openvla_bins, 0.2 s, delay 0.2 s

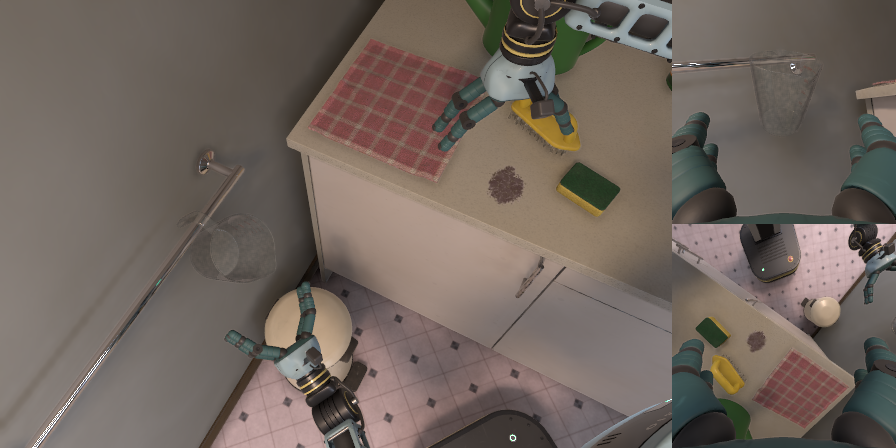R 231 -130 721, 6 57 82, -99 13 -3, 112, tips 18 -85 120, 19 85 120, -19 84 120, -19 -85 119. L -125 156 941, -57 -81 11, 75 -47 47, 112, tips 18 81 122, 19 -81 122, -19 -80 122, -19 81 122. Camera 879, -4 -47 -88

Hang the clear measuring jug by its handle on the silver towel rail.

done
